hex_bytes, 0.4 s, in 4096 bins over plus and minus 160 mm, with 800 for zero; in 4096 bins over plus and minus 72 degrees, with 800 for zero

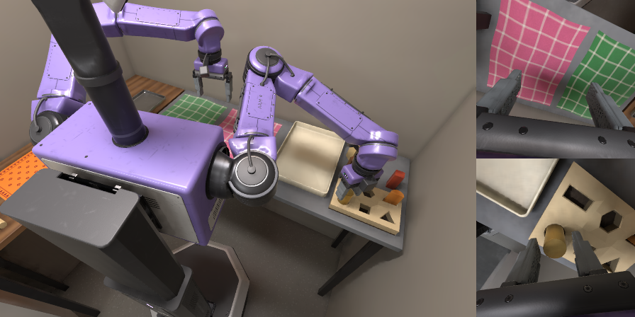R 326 619 391, 0 100 2, 97 -1 25, 47. L -90 460 687, 0 100 0, -96 0 30, 94. Base. Camera 693, -2 76 65, 100 2 0

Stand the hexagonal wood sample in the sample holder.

B3BAC16BA7FE7F193C6B2800800800800800800000800800800
